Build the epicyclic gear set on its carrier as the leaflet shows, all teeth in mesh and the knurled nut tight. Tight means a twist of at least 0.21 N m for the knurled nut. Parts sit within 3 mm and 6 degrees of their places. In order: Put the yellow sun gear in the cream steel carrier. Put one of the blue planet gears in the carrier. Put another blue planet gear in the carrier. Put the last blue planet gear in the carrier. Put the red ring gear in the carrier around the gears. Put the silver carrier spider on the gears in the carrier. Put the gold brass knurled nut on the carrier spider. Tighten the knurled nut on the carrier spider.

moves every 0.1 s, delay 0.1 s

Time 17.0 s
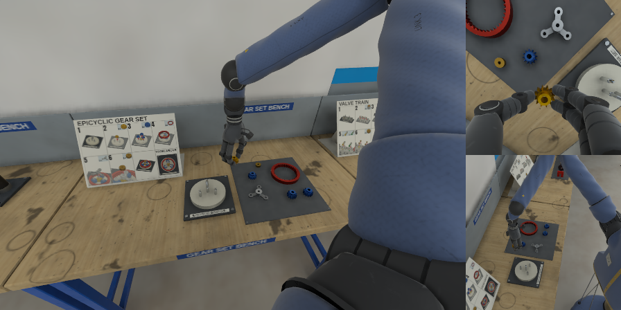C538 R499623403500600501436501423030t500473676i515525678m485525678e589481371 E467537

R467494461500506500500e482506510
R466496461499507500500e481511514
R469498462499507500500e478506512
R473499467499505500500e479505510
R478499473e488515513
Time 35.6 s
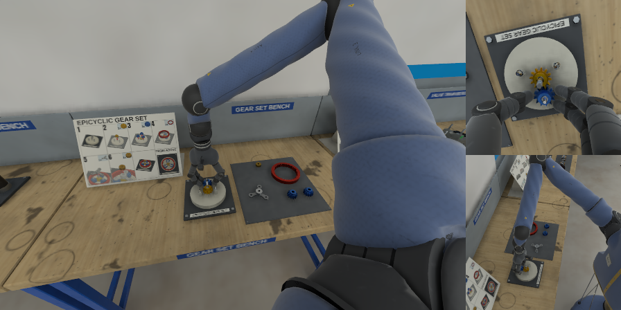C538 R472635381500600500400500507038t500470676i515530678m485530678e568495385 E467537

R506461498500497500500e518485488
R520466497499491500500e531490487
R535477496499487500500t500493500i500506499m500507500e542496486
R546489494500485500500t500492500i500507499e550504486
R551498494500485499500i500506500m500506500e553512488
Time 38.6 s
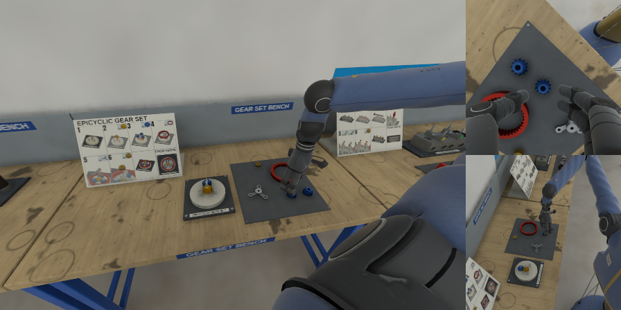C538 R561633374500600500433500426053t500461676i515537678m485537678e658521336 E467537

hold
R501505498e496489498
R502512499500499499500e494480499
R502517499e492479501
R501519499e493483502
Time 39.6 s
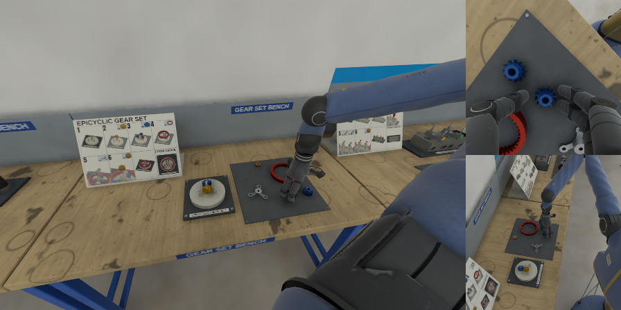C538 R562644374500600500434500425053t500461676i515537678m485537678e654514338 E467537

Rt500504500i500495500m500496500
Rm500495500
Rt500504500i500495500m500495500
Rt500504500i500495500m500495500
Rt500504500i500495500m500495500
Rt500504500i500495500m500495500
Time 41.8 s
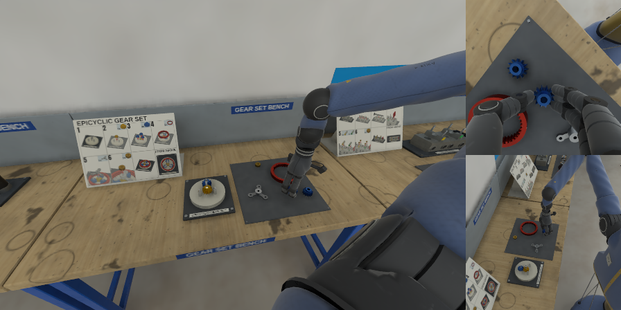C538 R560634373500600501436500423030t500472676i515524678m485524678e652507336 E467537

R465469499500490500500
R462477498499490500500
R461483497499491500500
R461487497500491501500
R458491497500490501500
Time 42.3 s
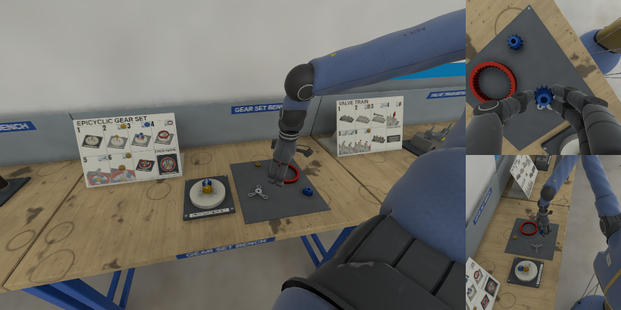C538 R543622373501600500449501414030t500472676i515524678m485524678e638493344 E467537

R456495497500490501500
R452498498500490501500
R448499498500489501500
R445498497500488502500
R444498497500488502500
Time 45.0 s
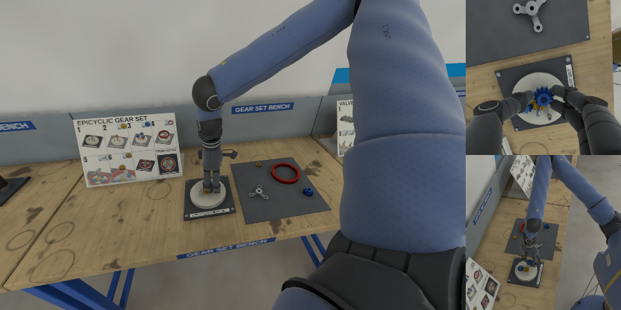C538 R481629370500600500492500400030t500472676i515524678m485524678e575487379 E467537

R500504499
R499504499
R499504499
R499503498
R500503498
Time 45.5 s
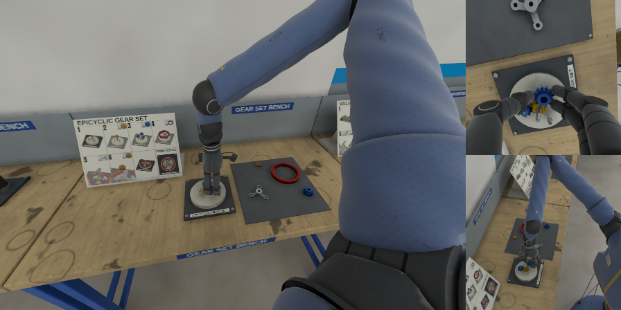C538 R481632370500600500492500400030t500472676i515524678m485524678e574489380 E467537

R500504499
R500504499
R500504499
R500504499
R500504499
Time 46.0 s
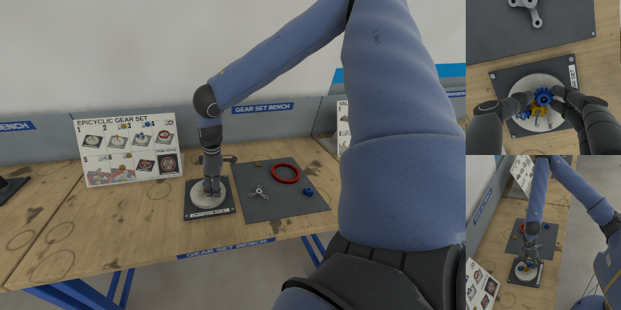C538 R481635370500600500492500400030t500472676i515524678m485524678e573490381 E467537

R500504499
R500504499
R500504498
R500504498
R500503499
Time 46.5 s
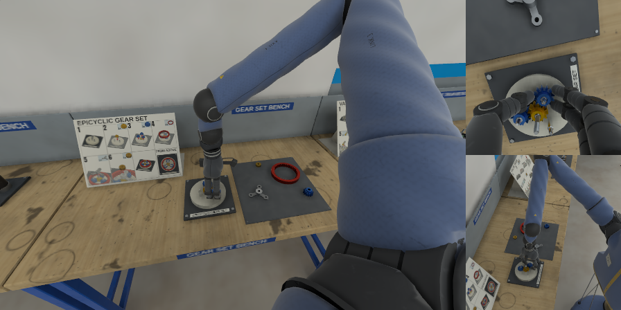C538 R481638370500600500492500400030t500472676i515524678m485524678e572492382 E467537

hold
hold
R500499499
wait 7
Rt500507498i500494498m500495499
Rt500502500i500498500m500499500
R500500499t500499500i500501500m500501500
Rt500498500i500502500m500502500
Rt500497500i500503500m500503500
Rt500497500i500503500
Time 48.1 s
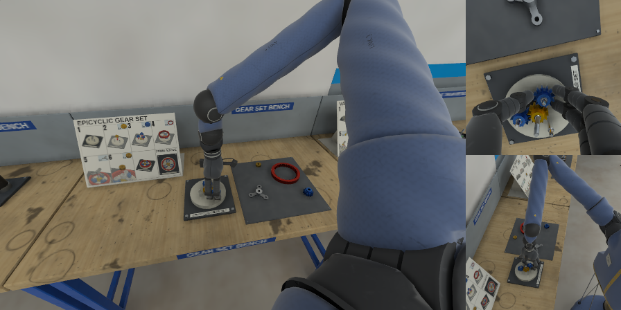C538 R481639370500600500492500400033t500470676i515526678m485526678e572492383 E467537

Ri500503500m500503500
Rt500501500i500503500
hold
Ri500503501m500502500
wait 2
R499496498
R499489498m500499500
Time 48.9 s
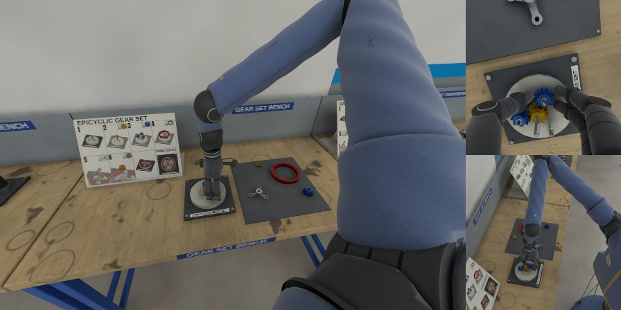C538 R481639370500600500492500400037t500470677i515528678m485529678e572492383 E467537

R500480498i500501500
R500469499i500501500m500501500
R503462499t500499500i500501499m500501500
R516464499500499500500i500500499e533490484
R531473500t500495500i500504499m500505500e547500485
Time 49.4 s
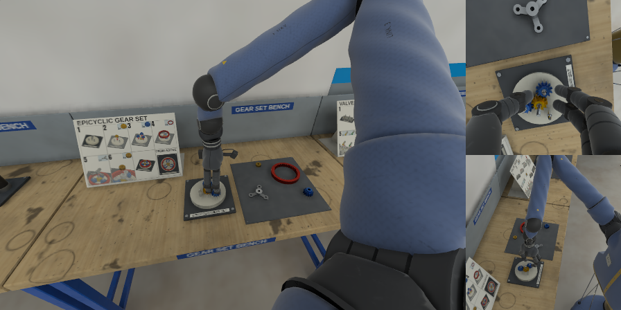C538 R482626370500600501492501400038t500469677i515530679m485530678e577485377 E467537

R544487502499498500500t500493500i500507500m500507500e554510486
R550497503500497499500e556517486
R551501502500498499500e557522485
R551501501500498499500e558526483
R552501501500498499500t500499500e558530481
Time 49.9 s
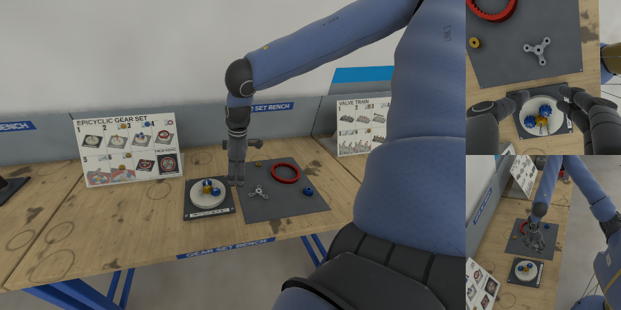C538 R508619372499600500496500400052t500462677i515537678m485536678e613493366 E467537

R552501502500498499500e558536479
R552501502500498498500e557542478
R549501502501498498500
R536501501501498498500
R522500500
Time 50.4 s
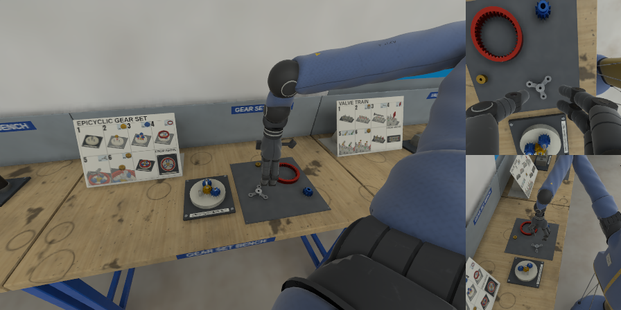C538 R535620374498600500500500400053t500462677i515537678m485537678e642515354 E467537

R516499500500499498500
R517499500
R518500500e516518489
R517500500500499499500e513506487
R517499500e512501485
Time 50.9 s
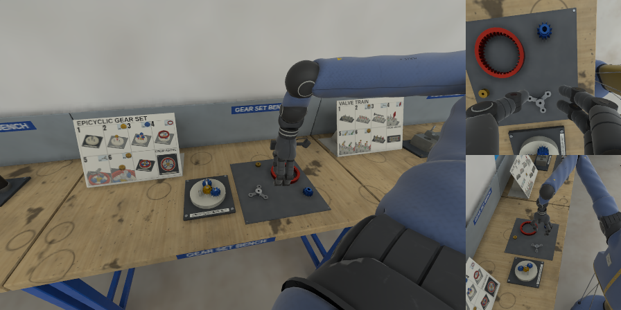C538 R545621374499600500501500400053t500462677i515537678m485537678e649524349 E467537

R516500499e514503484
R516500500501499499500e513504485
R516500500e513504485
R516500500e512502484
R517501500500499499500e512497482
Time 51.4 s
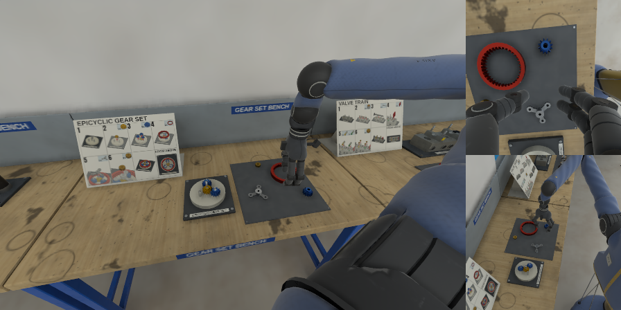C538 R554622375499600500502500400053t500462677i515537678m485537678e656524341 E467537

R521503500e510485477
R524505500500499500500e508471470
R525506500500499500500e507468469
R527510500500499500500e503467471
R531516501501499500500e500465471
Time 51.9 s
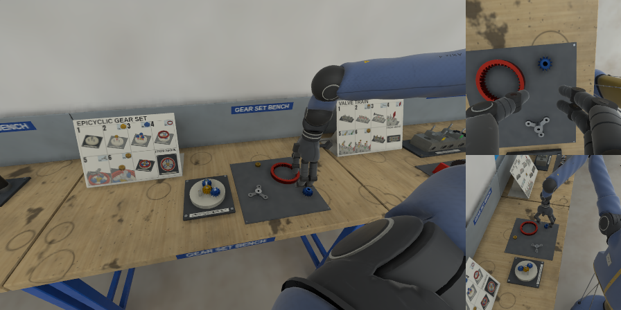C538 R566624376500600500504500400053t500462677i515537678m485537678e660513329 E467537

R531517501501499500500e502476475
R523513500
R513508500
hold
hold
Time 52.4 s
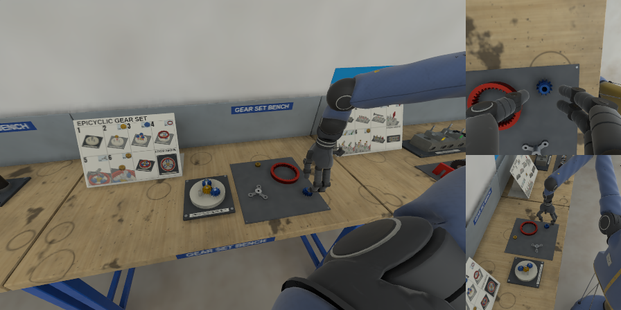C538 R580633377500600500506500400053t500462677i515537678m485537678e660504319 E467537

hold
hold
hold
R499506499500499500500
R498513499
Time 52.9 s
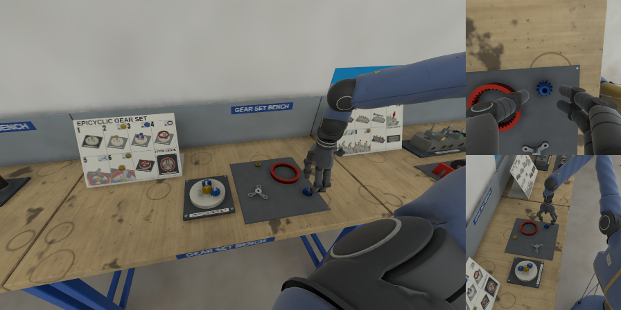C538 R580633377500600500506500400053t500462677i515537678m485537678e661504319 E467537

R498518499
R499520498
R499518497
R500512498
R500506499
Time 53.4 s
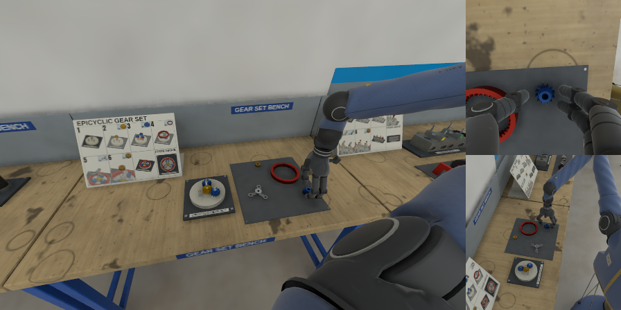C538 R580643377500600500506500400053t500462677i515537678m485537678e661510324 E467537

R499501499
hold
Rt500504500i500496500m500496500
Rt500505500i500495500m500495500
Rt500505500i500495500m500495500
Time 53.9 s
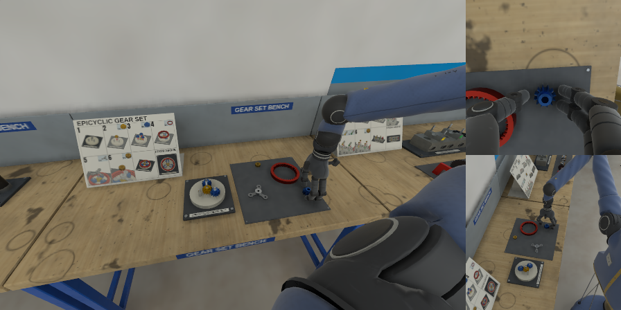C538 R580645377500600500506500400050t500464677i515536678m485535678e661511324 E467537

Rt500505500i500495500m500495500
Rt500505500i500495500m500495500
Rt500505500i500495500m500495500
Rt500505500i500495500m500495500
Rt500505500i500495500m500495500
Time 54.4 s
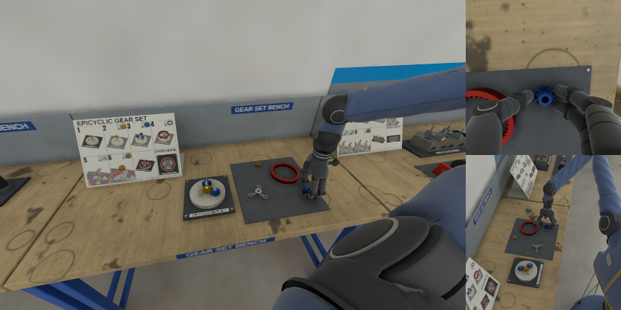C538 R580644377500600500506500400035t500471677i515528678m485528678e661511324 E467537

Rt500505500i500495500m500495500
Rt500503499i500499499m500499499
Rt500507497i500496498m500496498
Rt500510497i500494498m500494498
Rt500510497i500493498m500493498
Ri500493498m500492498
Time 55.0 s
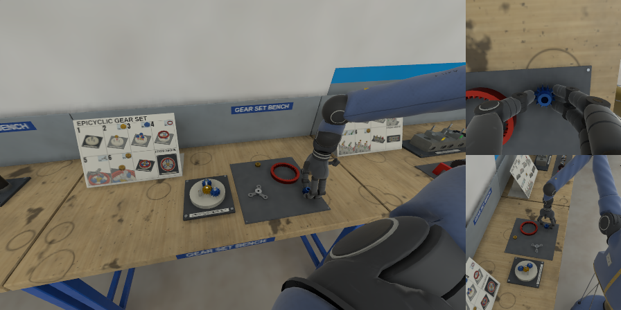C538 R580645377500600500506500400030t500473676i515526678m485526678e661511324 E467537

hold
hold
R499489499
R498479499
R492468498500499500500
R484462497500498500500
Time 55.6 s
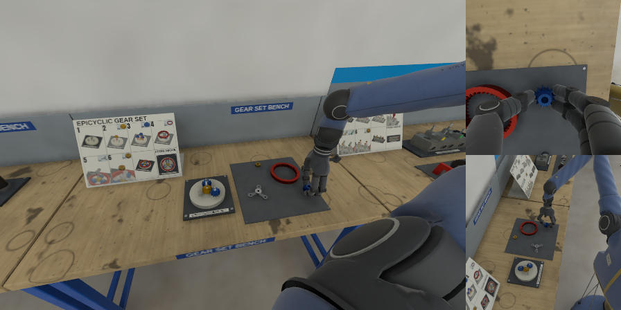C538 R578637377500600500507500400030t500474676i515526678m485526678e660507322 E467537

R471462497500496500500
R462467497500495500500e490504521
R463478497499496500500e489509526
R469487497499497500500e493518526
R472491496500497500500e492516524
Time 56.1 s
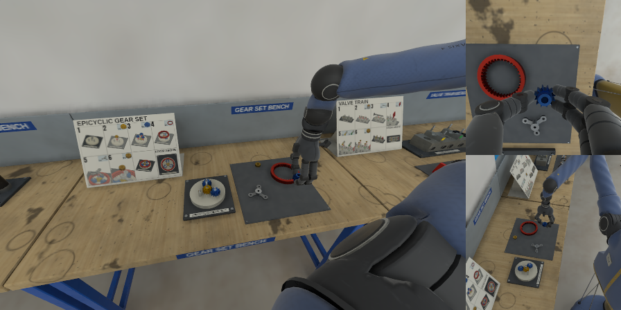C538 R563623376500600500513500401030t500474676i515526678m485526678e657507329 E467537

R473491496500497500500e487499520
R473494496e480479515
R473496497500498501500e474467510
R474497497500497501500e471464508
R473498497500497501500e471467509
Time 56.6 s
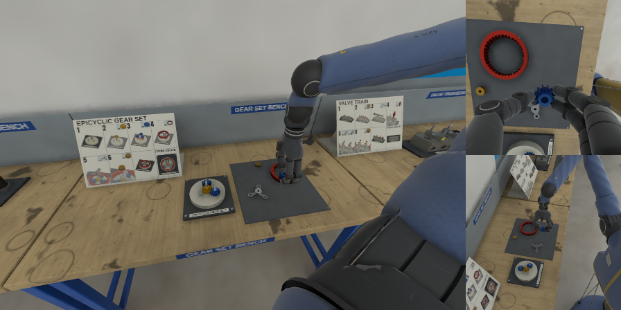C538 R546620374501600500519500402030t500474676i515526678m485526678e641495341 E467537

R468498497500497501500e470476515
R463498497500497501500e469482519
R459498497500497501500
R454497497500496501500
R450497496500495502500
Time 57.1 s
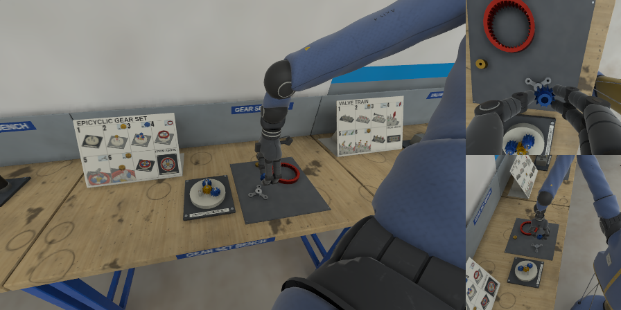C538 R528620373501600500525500403030t500474676i515526678m485526678e623482350 E467537

R447498495500495502500
R447498495500495501500
R446498496500495501500
R446497496500495502500e459505523
R447497496500495502500e466517528
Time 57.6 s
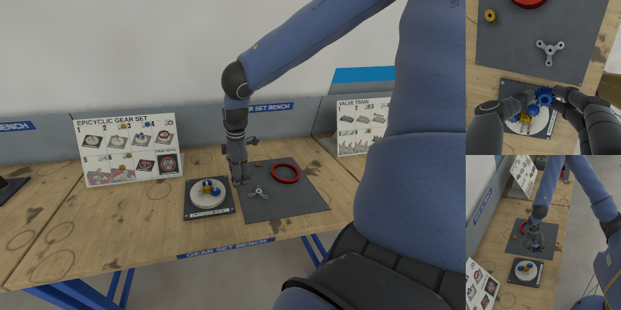C538 R499620370501600500534500406030t500474676i515526678m485526678e591471362 E467537

R448499496501495502500e468526532
R446499496501495501500e467532534
R450501496500495501500e466530529
R460507496e471529525
R473512497e480525520
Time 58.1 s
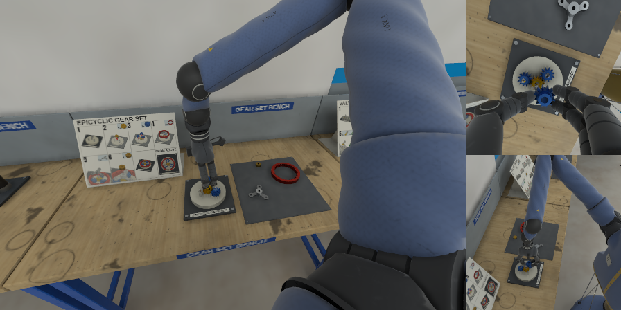C538 R471621368500600500543500410030t500474676i515526678m485526678e569483377 E467537

R488514498
R497511498
hold
hold
R499499499
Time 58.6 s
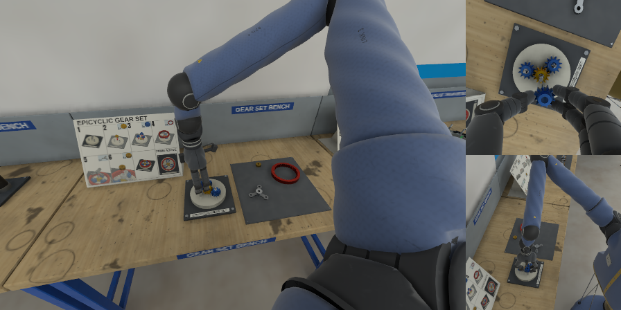C538 R466627368500600500543500410030t500474676i515526678m485526678e562489383 E467537

R499499499
hold
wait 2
R500499498
hold
R499501497
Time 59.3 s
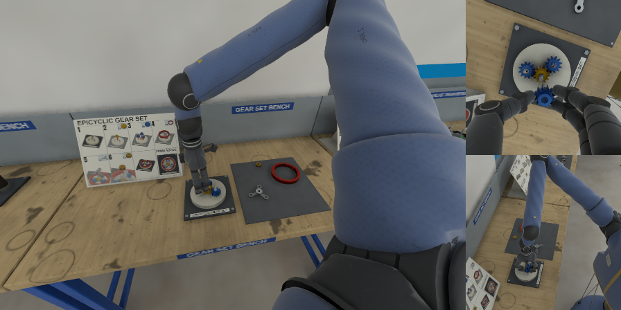C538 R466627368499600500543500410030t500474676i515526678m485526678e562490383 E467537

R499502497500501500500
R500503498
R500504499
R500504499
R499504499
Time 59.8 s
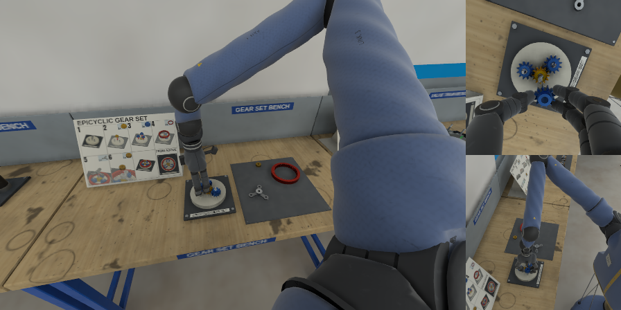C538 R466629367500600500542500409030t500474676i515526678m485526678e561490384 E467537

R499504498
R500504498
R500503499
R500503499
R499504498
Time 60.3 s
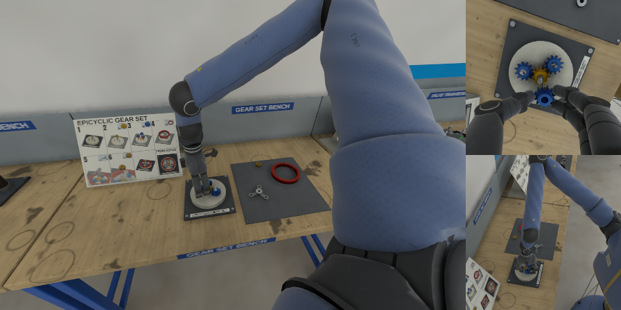C538 R466632367499600500542500409030t500474676i515526678m485526678e560492385 E467537

R500504498
R500505499
R500504499
R500504499
R500504499
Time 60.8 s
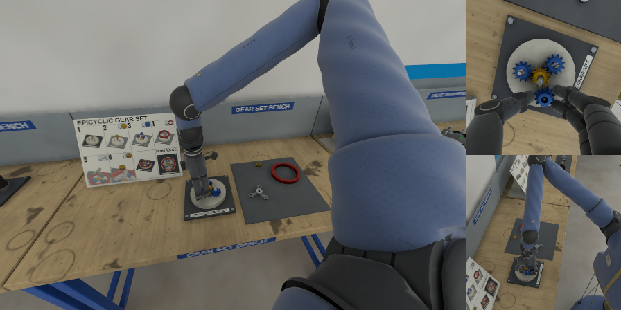C538 R466635367499600500542500409030t500474676i515526678m485526678e559493385 E467537

R500504499
R500504499e500508504
R500504499e501508504
R500504499e500506503
R500503499e500505502
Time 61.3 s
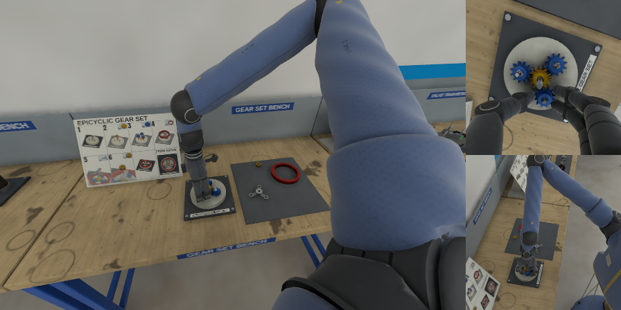C538 R466638367499600500542500409030t500474676i515526678m485526678e558496387 E467537

Re501504502
hold
R500499499
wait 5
Rt500504499i500497499m500496499
Rt500499500i500499500m500499500
Rt500498500i500502500m500502500
Rt500497500i500503500m500503500
hold
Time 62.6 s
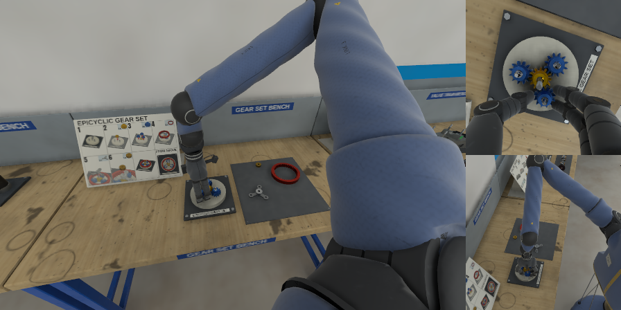C538 R466639367499600500542500409033t500472676i515527678m485527678e558496387 E467537

Rm500502500
R500499498
Rt500499500
Rm500501500
R500498499
R500493499m500501500
R500485498
R499474498t500499500
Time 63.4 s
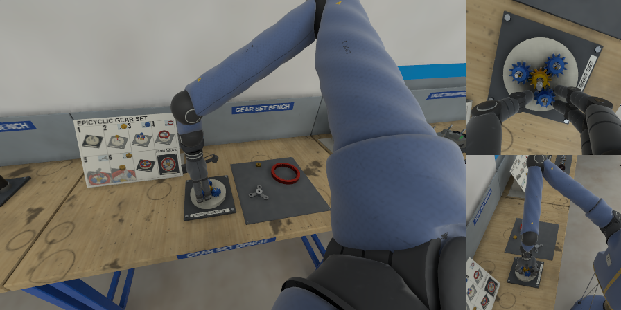C538 R466638367499600500542500409037t500470676i515529678m485529678e558496387 E467537

R499463499
R508461502500499499500e523484487
R523468507500498499500i500501500e538492489
R537480513500497500500t500491500i500509500m500509500
R546492517500497500500t500483500i500518500m500517500
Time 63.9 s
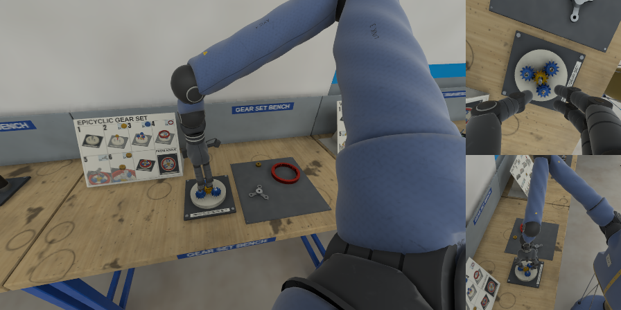C538 R471621369500600500544500410038t500469676i515529678m485530678e570487380 E467537

R550499519500498499500t500476500i500524500m500524500e554515492
R549501519500498499500t500474500i500527500m500526500e554519491
R549501518500497499500t500474500i500527500m500527500e553520489
R550501518500497499500t500475500i500522500m500526500e552521487
R551501518501498499500t500476500i500525500m500521500e551523485
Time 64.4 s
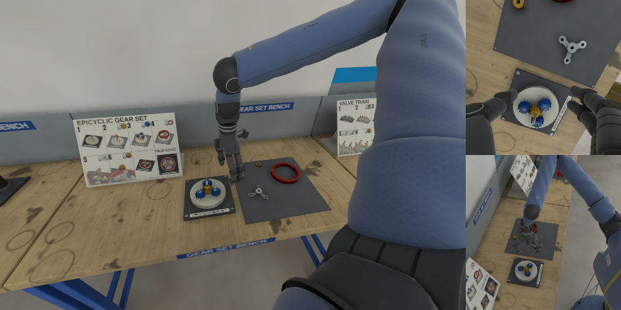C538 R497620380499600500548500412104t500436677i515562678m485562679e600494374 E467537

R551501518501498498500t500485500m500513500e549526484
R551501519501497498500t500492500m500509500
R550501519501497498500t500497500m500505500
R550500519501498499500
R550501519500498499500e541536481
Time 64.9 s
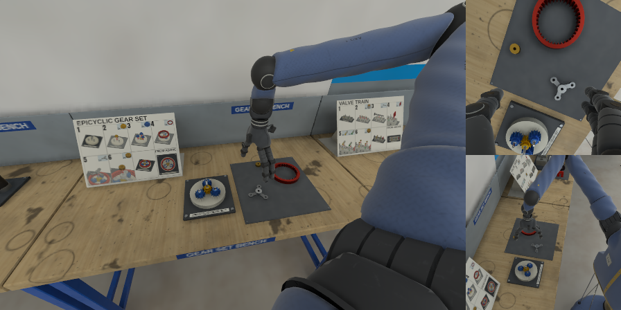C538 R525620391499600500553501415152t500412677i515587678m485586678e627509364 E467537

R547504518500498498500e534538485
R540507516501498498500e526531487
R536510514501498498500e521520486
R535514513501498498500e519515485
R535520513501498498500e516517487
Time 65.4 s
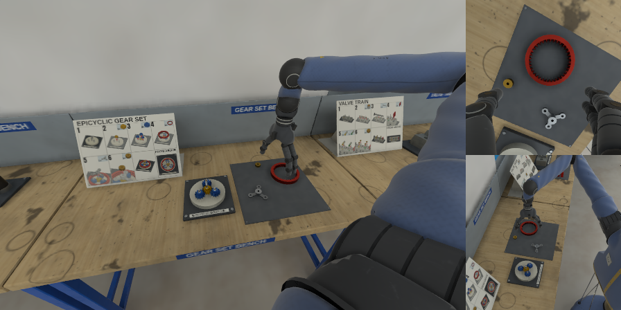C538 R549624401499600499556500417152t500411677i515587678m485587678e646527354 E467537

R529519510e513513489
R520513507e508504492
R510506503e503499496
Re501500499
hold
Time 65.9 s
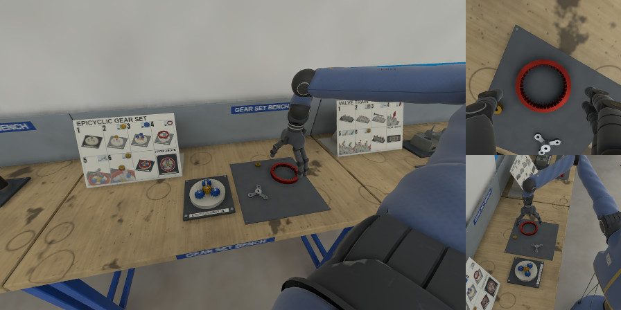C538 R562632406500600500558500418152t500411677i515587678m485587678e651530349 E467537

hold
hold
R500506500e499495500
R500513500e496487500
R500517500e495486501
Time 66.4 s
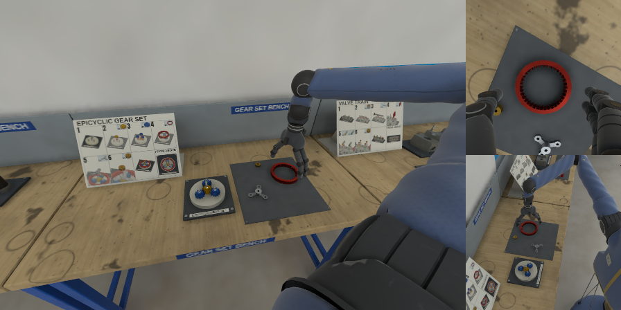C538 R562635407500600500558500418152t500411677i515587678m485587678e650526349 E467537

R500519499e494488502
R501517499e495491502
R500512498e498497501
R499505499e501501500
Re502503500
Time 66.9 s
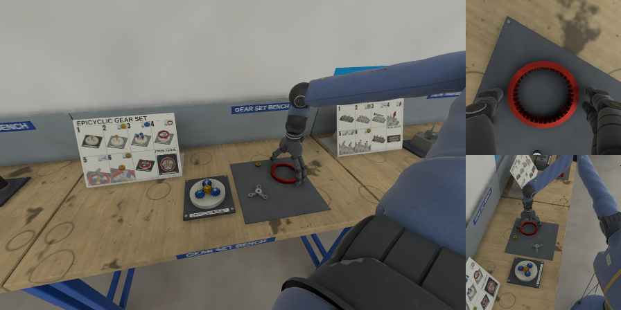C538 R562644407501600500558499418152t500411677i515587678m485587678e647520351 E467537

hold
R500499498t500504500i500496500m500497500
Rm500496500
Rt500504500i500496500
Rt500503499i500496499m500497499
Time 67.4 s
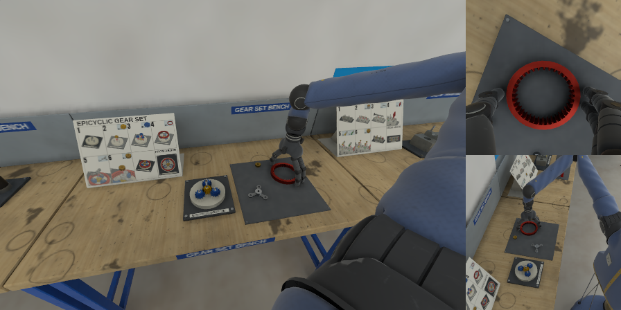C538 R562645407500600500558500418145t500416677i515583679m485583679e647521351 E467537

Rt500503499m500496499
Rt500503500i500496500m500496500
Rt500503500i500495500m500495500
Rt500503500i500495500m500495500
Rt500503500i500495500m500495500
Rt500503500i500495500m500495500
Rt500500501i500499500m500499500
Rt500504501i500496501m500496501
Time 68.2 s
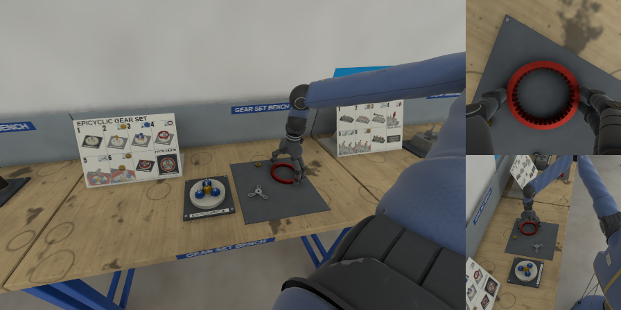C538 R562645407500600500558500418130t500421676i515574678m485574678e647521351 E467537

Rt500511503i500492502m500492502
Rt500515502i500488502m500488502
hold
Rt500515501i500487501m500487501
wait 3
R499489499e497486497
R498479499e493471494
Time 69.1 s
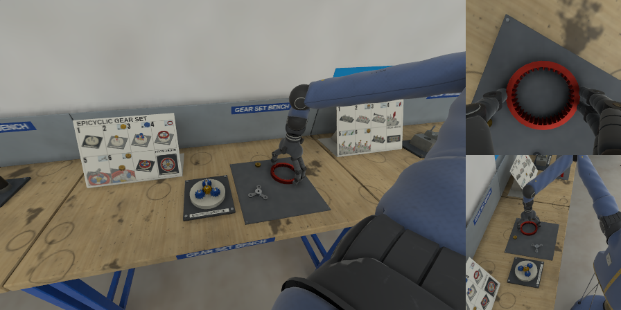C538 R562643407500600500558500418128t500423677i515573678m485573678e646518350 E467537

R493468497500499500500e492470493
R486461493500498500500e491475495
R474461489500497500500e487475500
R464466486500496500500e479474506
R458474484500495500500e473474510
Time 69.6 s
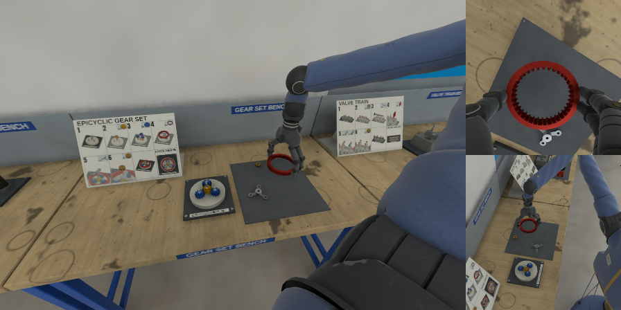C538 R554627404501600501560500420128t500423677i515573678m485573678e641504348 E467537

R454480482500495500500
R453488481499495501500
R451494481499495501500
R452497481500495501500
R451497481500495501500
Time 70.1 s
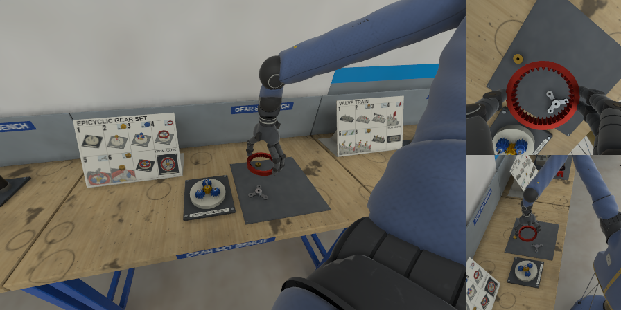C538 R528620394501600501568499427128t500423677i515572678m485573678e622488356 E467537

R451498481500495501500e464495521
R450498481500495501500e464498521
R451498481499495501500
R451498481499495501500
R450498481500495502500e462501518
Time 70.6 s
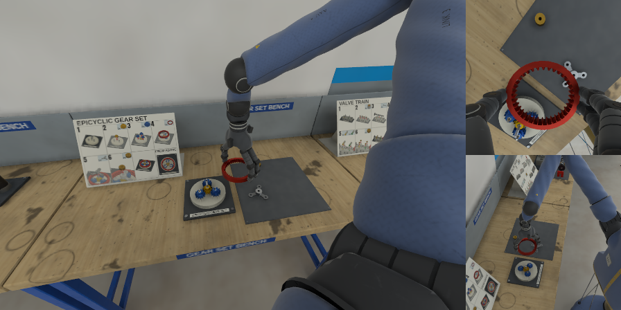C538 R499620383502600500575499434128t500423677i515572678m485573678e591479367 E467537

R450498481500495502500e469518525
R452501482500496501500e465516524
R455506484500496501500e462516522
R466514487500497501500e472523522
R480521491e483524519
